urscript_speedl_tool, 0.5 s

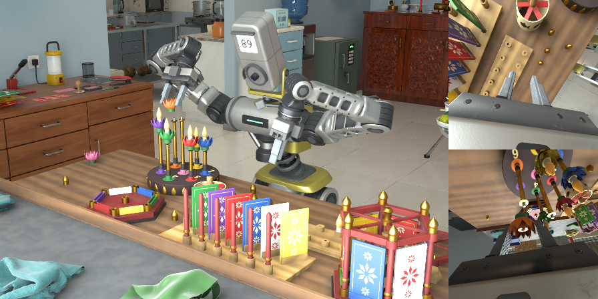R -181 418 1957, -31 81 -49, 85 0 -53, 50. L 140 494 1582, -25 96 11, 41 1 91, 32. Base. Camera 680, 0 29 96, 100 1 0

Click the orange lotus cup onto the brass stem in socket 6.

speedl(in_tool([0.010, 0.014, 0.007, -0.02, 0.01, -0.03]), a=5) # right
rq_move(161) # right
speedl(in_tool([-0.231, -0.069, 0.013, 0.04, -0.07, -0.18]), a=5) # left
rq_move(180) # left
set_base([0.000, 0.000, 0.000])
